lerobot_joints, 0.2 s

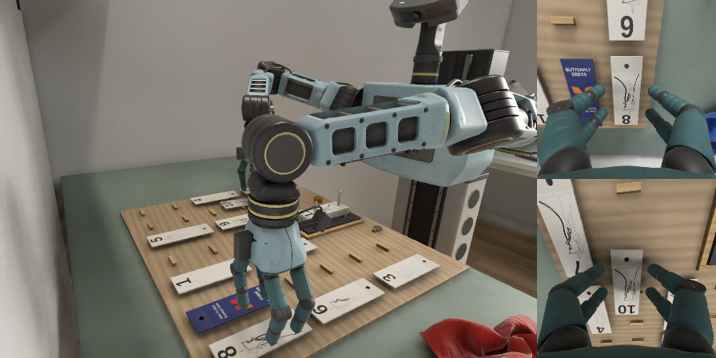R joints 120 56 -124 119 -79 75 151, 413 -216 50, 0 0 -100, 7 100 0, 55, tips 19 -36 131, 19 35 131, -19 36 131, -19 -36 131. L joints 101 14 -123 35 -59 82 106, 641 220 59, 0 0 -100, -1 100 0, 55, tips 19 36 131, 19 -36 131, -19 -35 131, -19 36 131. Torso joints 581. Base. Camera 837 515 357, -51 -80 -31, -85 53 3
{"right_j1.pos": 120.3, "right_j2.pos": 55.8, "right_j3.pos": -123.5, "right_j4.pos": 119.5, "right_j5.pos": -78.9, "right_j6.pos": 75.4, "right_j7.pos": 151.1, "right_grip.pos": 49, "right_thumb_x.pos": 18.6, "right_thumb_y.pos": -35.9, "right_thumb_z.pos": 131.1, "right_index_x.pos": 18.6, "right_index_y.pos": 35.5, "right_index_z.pos": 131.2, "right_middle_x.pos": -18.6, "right_middle_y.pos": 35.6, "right_middle_z.pos": 130.8, "right_ring_x.pos": -18.6, "right_ring_y.pos": -35.7, "right_ring_z.pos": 130.5, "left_j1.pos": 101.4, "left_j2.pos": 14.1, "left_j3.pos": -123.4, "left_j4.pos": 35.4, "left_j5.pos": -58.5, "left_j6.pos": 82.0, "left_j7.pos": 106.5, "left_grip.pos": 49, "left_thumb_x.pos": 18.6, "left_thumb_y.pos": 35.5, "left_thumb_z.pos": 130.7, "left_index_x.pos": 18.6, "left_index_y.pos": -35.7, "left_index_z.pos": 131.1, "left_middle_x.pos": -18.6, "left_middle_y.pos": -35.4, "left_middle_z.pos": 131.1, "left_ring_x.pos": -18.6, "left_ring_y.pos": 35.6, "left_ring_z.pos": 130.9, "t1.pos": 581.1, "forward.pos": 0.0, "left.pos": 0.0, "turn_left.pos": 0.0}

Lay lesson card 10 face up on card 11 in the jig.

{"right_j1.pos": 120.0, "right_j2.pos": 55.7, "right_j3.pos": -123.7, "right_j4.pos": 119.5, "right_j5.pos": -79.3, "right_j6.pos": 75.1, "right_j7.pos": 151.2, "right_grip.pos": 50, "right_thumb_x.pos": 18.6, "right_thumb_y.pos": -36.2, "right_thumb_z.pos": 131.1, "right_index_x.pos": 18.6, "right_index_y.pos": 35.9, "right_index_z.pos": 131.2, "right_middle_x.pos": -18.6, "right_middle_y.pos": 36.0, "right_middle_z.pos": 130.8, "right_ring_x.pos": -18.6, "right_ring_y.pos": -36.1, "right_ring_z.pos": 130.6, "left_j1.pos": 101.4, "left_j2.pos": 14.1, "left_j3.pos": -123.4, "left_j4.pos": 35.4, "left_j5.pos": -58.5, "left_j6.pos": 82.0, "left_j7.pos": 106.5, "left_grip.pos": 50, "left_thumb_x.pos": 18.6, "left_thumb_y.pos": 35.7, "left_thumb_z.pos": 130.7, "left_index_x.pos": 18.6, "left_index_y.pos": -36.0, "left_index_z.pos": 131.1, "left_middle_x.pos": -18.6, "left_middle_y.pos": -35.8, "left_middle_z.pos": 131.1, "left_ring_x.pos": -18.6, "left_ring_y.pos": 36.0, "left_ring_z.pos": 130.9, "t1.pos": 581.1, "forward.pos": 0.0, "left.pos": 0.0, "turn_left.pos": 0.0}
